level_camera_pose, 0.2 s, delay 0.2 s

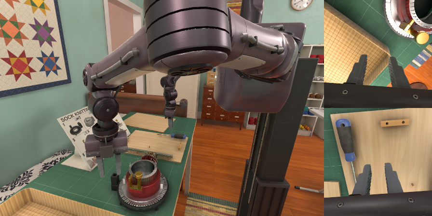R 58 438 946, 3 100 -2, -27 -1 -96, 22. L -156 342 416, 0 100 0, 97 0 26, 36. Base. Camera 560, 0 32 95, 100 0 0
R514610486503600498473499404022 L461586354500600500597500526036 B500500500

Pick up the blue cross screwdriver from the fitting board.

R521618503504600498471500404022
